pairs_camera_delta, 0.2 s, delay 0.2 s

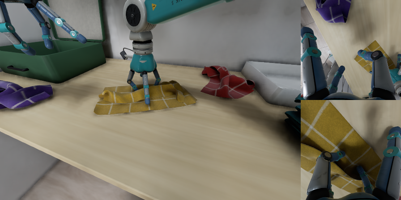R -22 -42 400, 0 80 60, 99 -9 12, 44, tips 0 -27 123, 97 0 108, 0 30 123, -93 0 112. L -249 -121 242, 0 81 59, -15 -58 80, 49, tips 0 31 123, 96 0 109, 0 -31 123, -95 0 109. Base. Head 2 36. Camera 1014, 0 -81 -59

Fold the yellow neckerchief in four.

R: position x=+1 y=+3 z=+2 rotation rx=-0.2 ry=+0.1 rz=-0.1 grip=-11 thumb thumb_x=+0 thumb_y=+7 thumb_z=+0 index index_x=-1 index_y=+0 index_z=+0 middle middle_x=+0 middle_y=-5 middle_z=+0 ring ring_x=-3 ring_y=+0 ring_z=-3 | L: position x=+0 y=+0 z=+0 thumb thumb_x=+0 thumb_y=+1 thumb_z=+0 index index_x=+0 index_y=+0 index_z=-1 middle middle_x=+0 middle_y=-1 middle_z=+0 ring ring_x=-2 ring_y=+0 ring_z=-2
